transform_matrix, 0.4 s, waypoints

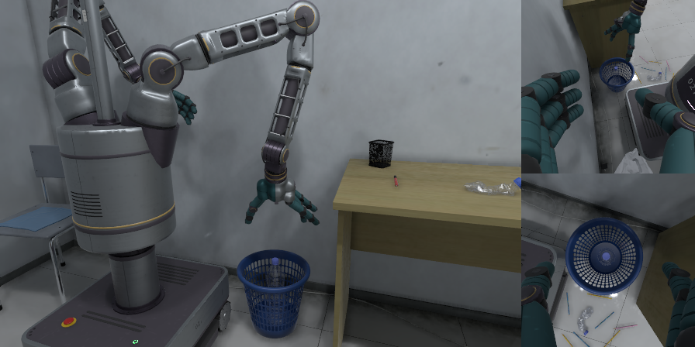R 317 -487 553, 41 13 -90, 31 -95 1, 202, tips 0 -117 233, 37 161 209, 0 116 235, -37 161 209. L 457 25 952, -8 -78 -63, -98 17 -9, 100, tips 0 66 232, 37 -62 235, 0 -62 235, -37 -62 235. Camera -897 -863 1106, 91 33 -27, 33 -94 -3
right matrix: 0.859 0.312 0.406 0.317 0.285 -0.950 0.127 -0.487 0.425 0.006 -0.905 0.553; gripper: 0.202; thumb: 0.000 -0.117 0.233; index: 0.037 0.161 0.209; middle: 0.000 0.116 0.235; ring: -0.037 0.161 0.209
left matrix: -0.175 -0.981 -0.082 0.457 -0.606 0.173 -0.776 0.025 0.776 -0.086 -0.625 0.952; gripper: 0.100; thumb: 0.000 0.066 0.232; index: 0.037 -0.062 0.235; middle: 0.000 -0.062 0.235; ring: -0.037 -0.062 0.235

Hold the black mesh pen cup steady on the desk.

right matrix: 0.838 0.390 0.381 0.318 0.359 -0.921 0.151 -0.490 0.410 0.010 -0.912 0.572; gripper: 0.186; thumb: 0.000 -0.106 0.232; index: 0.037 0.164 0.206; middle: 0.000 0.104 0.235; ring: -0.037 0.164 0.206
left matrix: -0.176 -0.981 -0.082 0.457 -0.606 0.173 -0.777 0.025 0.776 -0.087 -0.624 0.952; thumb: 0.000 0.065 0.232; index: 0.037 -0.063 0.235; middle: 0.000 -0.063 0.235; ring: -0.037 -0.063 0.235
